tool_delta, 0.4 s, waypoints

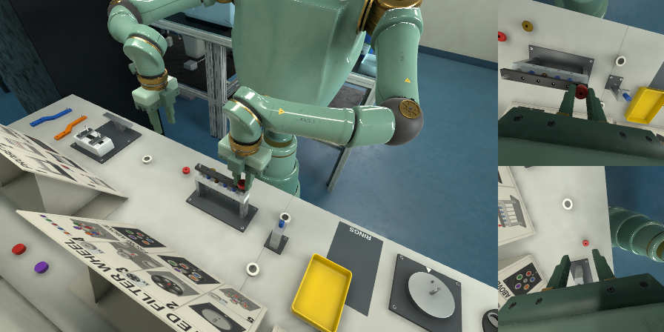R -212 451 576, 1 100 0, 49 -1 87, 42. L 10 490 405, 0 100 -1, 86 0 -51, 21. Base. Camera 642, 4 73 69, 100 -5 0

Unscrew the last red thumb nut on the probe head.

R500500500 L500500499500500400479 B500500500
